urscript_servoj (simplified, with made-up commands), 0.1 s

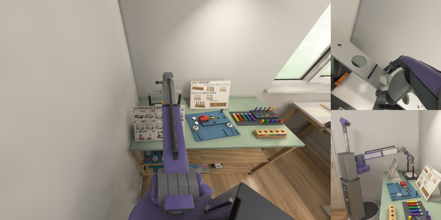R joints 47 98 197 3 -61 -4, 602 -553 1071, -1 0 -100, 73 -68 -1, 52, tips 16 14 122, 24 81 123, 7 81 123, -8 28 70, -17 29 62. Torso joints 683. Base. Head -49 44. Camera 11 107 1667, 48 -54 -69, -75 -66 0
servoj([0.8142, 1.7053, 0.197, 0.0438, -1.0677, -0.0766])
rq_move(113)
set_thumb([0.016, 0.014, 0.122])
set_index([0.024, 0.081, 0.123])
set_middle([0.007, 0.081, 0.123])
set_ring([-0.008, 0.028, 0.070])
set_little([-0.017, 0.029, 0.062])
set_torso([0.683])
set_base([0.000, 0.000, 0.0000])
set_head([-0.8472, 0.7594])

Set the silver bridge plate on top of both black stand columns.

servoj([0.8122, 1.6876, 0.194, 0.0365, -1.0419, -0.0656])
rq_move(153)
set_thumb([0.018, 0.049, 0.111])
set_index([0.022, 0.067, 0.122])
set_middle([0.006, 0.059, 0.118])
set_ring([-0.008, 0.028, 0.067])
set_little([-0.016, 0.030, 0.064])
set_base([0.000, 0.000, 0.0001])
